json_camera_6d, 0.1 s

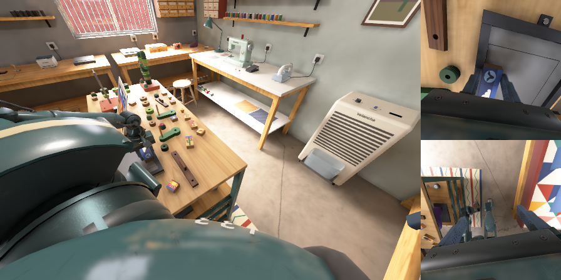R 375 154 194, 0 72 69, 77 44 -46, 110. L -306 75 681, 1 73 69, -83 40 -40, 44. Base. Head 39 44. Camera 564, 0 -72 -69
{"right": {"position": [0.375, 0.154, 0.194], "rotation": [0.636, -0.535, 0.556, 0.772, 0.441, -0.458], "gripper": 0.110}, "left": {"position": [-0.306, 0.075, 0.681], "rotation": [0.565, 0.563, -0.603, -0.825, 0.396, -0.403], "gripper": 0.044}, "base": [0.000, 0.000, 0.000], "head": [0.689, 0.766]}

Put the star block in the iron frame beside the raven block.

{"right": {"position": [0.374, 0.154, 0.194], "rotation": [0.636, -0.535, 0.556, 0.772, 0.441, -0.458], "gripper": 0.110}, "left": {"position": [-0.306, 0.064, 0.670], "rotation": [0.569, 0.562, -0.600, -0.822, 0.397, -0.408], "gripper": 0.054}, "base": [0.000, 0.000, 0.000], "head": [0.689, 0.766]}
